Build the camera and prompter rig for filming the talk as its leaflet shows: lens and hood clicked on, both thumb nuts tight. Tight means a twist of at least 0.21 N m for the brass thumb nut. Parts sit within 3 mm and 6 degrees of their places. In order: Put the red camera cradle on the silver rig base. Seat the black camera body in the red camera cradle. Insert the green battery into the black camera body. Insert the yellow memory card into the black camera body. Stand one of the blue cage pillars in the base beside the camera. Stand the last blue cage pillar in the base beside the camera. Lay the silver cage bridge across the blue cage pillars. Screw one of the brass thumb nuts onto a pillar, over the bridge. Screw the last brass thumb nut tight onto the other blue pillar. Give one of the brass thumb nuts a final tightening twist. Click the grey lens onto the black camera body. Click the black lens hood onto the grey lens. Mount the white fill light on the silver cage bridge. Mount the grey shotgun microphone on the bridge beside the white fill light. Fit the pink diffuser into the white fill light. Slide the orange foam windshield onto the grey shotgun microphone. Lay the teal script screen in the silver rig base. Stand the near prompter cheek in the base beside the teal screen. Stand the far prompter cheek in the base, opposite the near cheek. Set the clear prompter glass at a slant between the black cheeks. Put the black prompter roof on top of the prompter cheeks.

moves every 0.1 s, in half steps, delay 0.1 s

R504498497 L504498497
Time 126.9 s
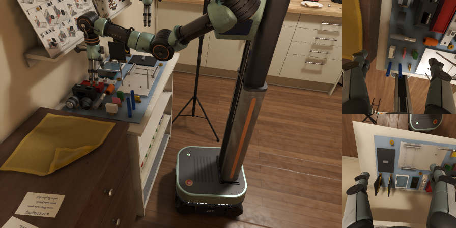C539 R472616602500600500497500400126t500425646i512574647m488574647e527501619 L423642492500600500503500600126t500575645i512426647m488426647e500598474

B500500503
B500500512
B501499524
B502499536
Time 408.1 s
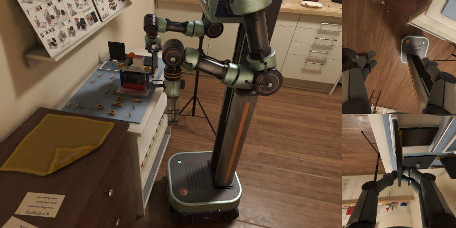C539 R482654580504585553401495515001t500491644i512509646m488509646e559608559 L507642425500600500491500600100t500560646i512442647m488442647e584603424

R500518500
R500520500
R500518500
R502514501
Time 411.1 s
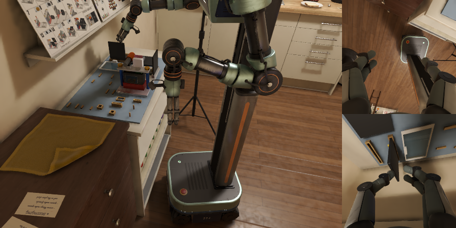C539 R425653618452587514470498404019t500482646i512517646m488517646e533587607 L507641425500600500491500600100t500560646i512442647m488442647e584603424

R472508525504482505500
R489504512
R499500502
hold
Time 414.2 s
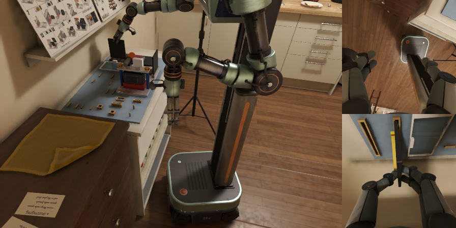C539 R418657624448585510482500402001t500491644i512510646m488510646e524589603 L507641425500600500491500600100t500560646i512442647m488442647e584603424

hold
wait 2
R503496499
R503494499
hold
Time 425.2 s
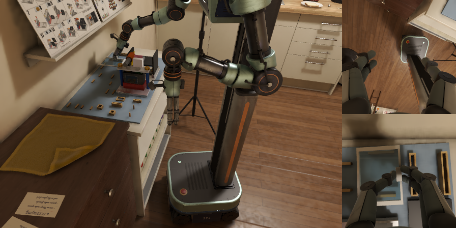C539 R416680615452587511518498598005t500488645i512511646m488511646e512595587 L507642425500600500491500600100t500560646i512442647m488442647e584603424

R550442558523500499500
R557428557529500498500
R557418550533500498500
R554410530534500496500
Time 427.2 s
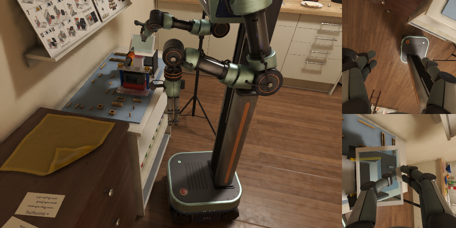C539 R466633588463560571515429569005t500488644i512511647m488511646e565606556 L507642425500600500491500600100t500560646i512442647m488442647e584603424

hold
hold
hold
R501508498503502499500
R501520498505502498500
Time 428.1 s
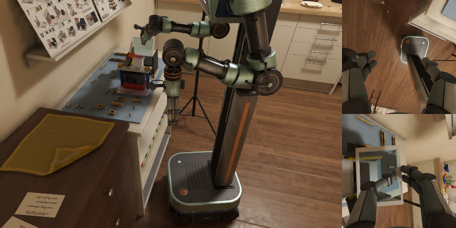C539 R465638588465558573515427566005t500488644i512511647m488511646e565606553 L507642425500600500491500600100t500560646i512442647m488442647e584603424

R502564501
R502564501
R501562498
R500554500
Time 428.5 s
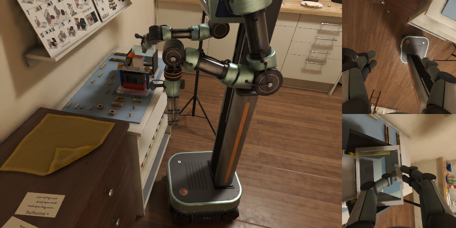C539 R466651589465558573515427566005t500488644i512511647m488511646e565607553 L507642425500600500491500600100t500560646i512442647m488442647e584603424

R500538500
R503524499
R503510499
Rt500531481i500472485m500473485
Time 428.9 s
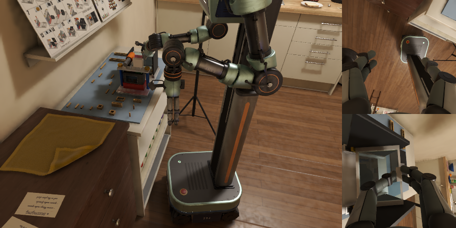C539 R465660589464558573516427566005t500489644i512511647m488511646e563607553 L507642425500600500491500600100t500560646i512442647m488442647e584603424

hold
R502502501
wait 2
Rt500516492i500485494m500485494
R502500501t500499500i500499500m500499500
Rt500499500i500501500m500501500
Rt500498500i500503500m500503500
Rt500497500i500503500m500503500
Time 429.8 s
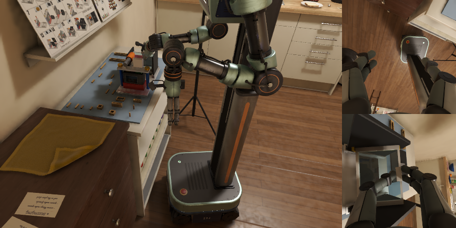C539 R465660588464558573516427566010t500486645i512513647m488513647e563607553 L507642425500600500491500600100t500560646i512442647m488442647e584603424

R503498499i500503500m500503500
R506482494t500497500
R508462486501498498500t500496500i500504500m500504500
R506442485497492489500t500496500i500505499m500505499
R501432494494486478500t500496500
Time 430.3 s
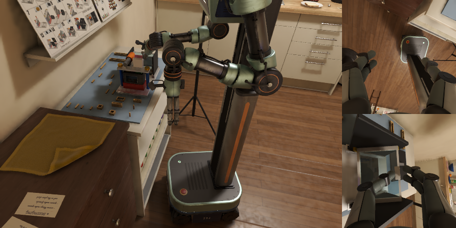C539 R466656586465559572513427567018t500482645i512517647m488517647e565606551 L507642425500600500491500600100t500560646i512442647m488442647e584603424

R483438518492480470500
R465460542488476464500m500501500
R454490557485468457500
R454520561484462454500
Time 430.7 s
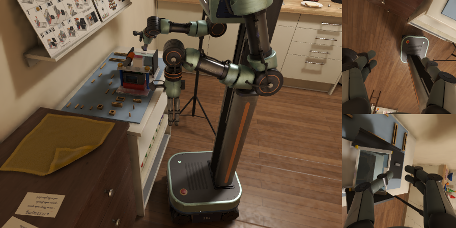C539 R462645591469572562485432572025t500479645i512520646m488520646e556606572 L508642424500600500491500600100t500560646i512442647m488442647e584603424

R458540562481456452500
R464552560476452452500
R474562563473444455500
R483568566469440457500
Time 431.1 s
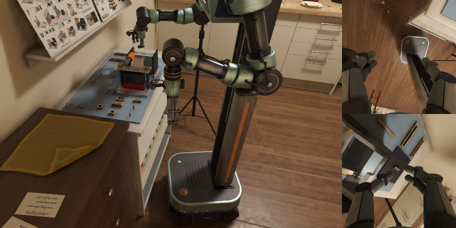C539 R454654603479587545445451568025t500478645i512520646m488520646e544599591 L507641425500600500491500600100t500560646i512442647m488442647e584603424

R499568571467438461500
R513566571468440468500
R526560568470446476500
R535552561473454483500
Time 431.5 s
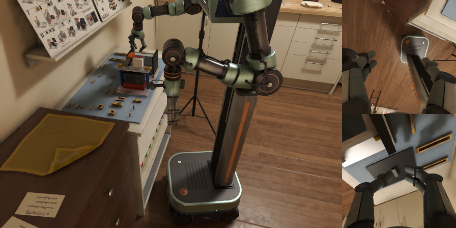C539 R453669617492598517411486543025t500478645i512520646m488520646e534591603 L507641425500600500491500600100t500560646i512442647m488442647e584603424

R534538546481466489500
R525522528490480494500
R516508512495490497500
R506500501
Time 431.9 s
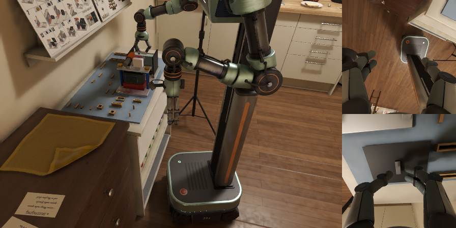C539 R459678627500600501402499520025t500478645i512520646m488520646e529588605 L507641425500600500491500600100t500560646i512442647m488442647e584603424

hold
hold
hold
R499512497
R499526497
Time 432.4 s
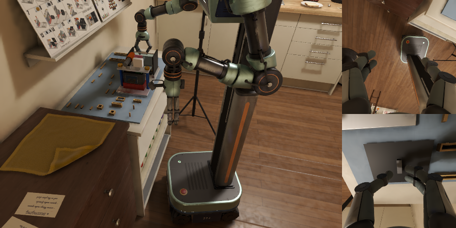C539 R460678628500600500402500518025t500478645i512520646m488520646e529588605 L507642425500600500491500600100t500560646i512442647m488442647e584603424

R500532496
R501530498t500503500i500497500m500497500
R503528499i500496500m500496500
R503522499t500503500i500496500m500496500
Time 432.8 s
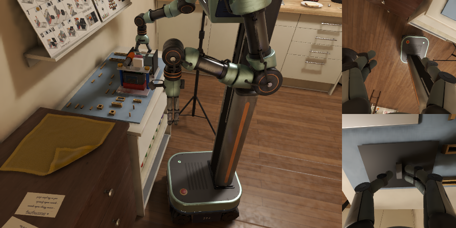C539 R459685627500600500402500519024t500479645i512520646m488520646e525591601 L507641425500600500491500600100t500560646i512442647m488442647e584603424

Rt500503500i500496500m500496500
R501500498t500503500i500496500m500496500
Rt500503500i500496500m500496500
R503496499t500503500i500496500m500496500
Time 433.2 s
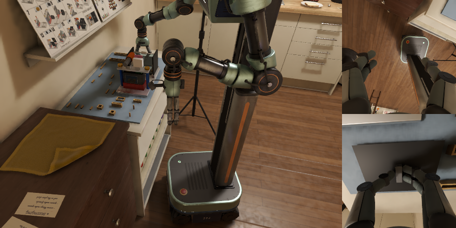C539 R459688627500600500402500519014t500483645i512515646m488515646e523592599 L507641425500600500491500600100t500560646i512442647m488442647e584603424

R503488499t500503501i500496500m500496500
R503482499t500504499i500496499m500496499
R501478498t500517492i500487494m500487494
R503482499t500529482i500478488m500478488
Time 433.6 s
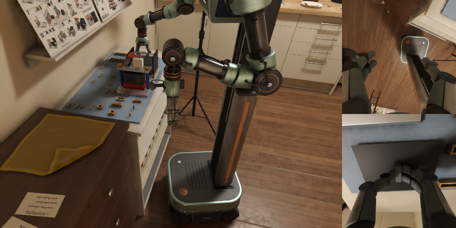C539 R459686627500600500402500518011t500485646i512512647m488512647e525591601 L507642425500600500491500600100t500560646i512442647m488442647e584603424

R501488498t500531480i500475487m500475487
Rt500531481i500475487m500475487
hold
hold
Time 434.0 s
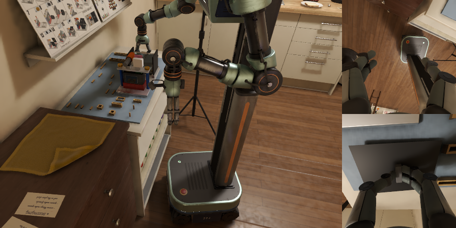C539 R459684627500600500402500519007t500487644i512512646m488512646e526591601 L507641425500600500491500600100t500560646i512442647m488442647e584603424

R500478500
R497456501
R494432499
R494414494499500502500
